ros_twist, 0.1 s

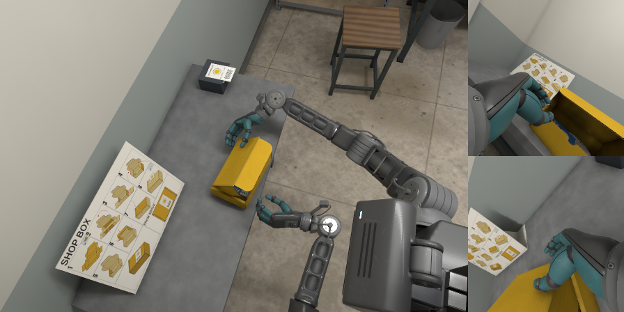R 611 -394 903, 6 97 -24, 83 -18 -53, 63, tips 16 8 124, 21 86 125, 4 86 125, -13 87 121. L 440 -214 912, 81 -52 -26, -58 -76 -28, 19, tips 15 -31 124, 21 -65 125, 4 -64 125, -13 -65 122. Base. Camera 338 132 1973, 22 -40 -89, -94 -34 -8

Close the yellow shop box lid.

right_twist: {linear: {x: 0.000, y: 0.000, z: 0.000}, angular: {x: 0.00, y: 0.00, z: 0.00}}
right_gripper: {position: 0.064}
right_thumb: {thumb_x: 0.000, thumb_y: 0.000, thumb_z: 0.000}
right_index: {index_x: 0.000, index_y: 0.000, index_z: 0.000}
right_middle: {middle_x: 0.000, middle_y: 0.000, middle_z: 0.000}
right_ring: {ring_x: 0.000, ring_y: 0.000, ring_z: 0.000}
left_twist: {linear: {x: -0.093, y: -0.077, z: 0.031}, angular: {x: 0.61, y: -0.17, z: -0.31}}
left_gripper: {position: 0.015}
left_thumb: {thumb_x: 0.000, thumb_y: 0.000, thumb_z: 0.000}
left_index: {index_x: 0.000, index_y: 0.000, index_z: 0.000}
left_middle: {middle_x: 0.000, middle_y: 0.010, middle_z: -0.005}
left_ring: {ring_x: 0.000, ring_y: 0.000, ring_z: 0.000}
cmd_vel: {linear: {x: 0.000, y: 0.000}, angular: {z: 0.00}}
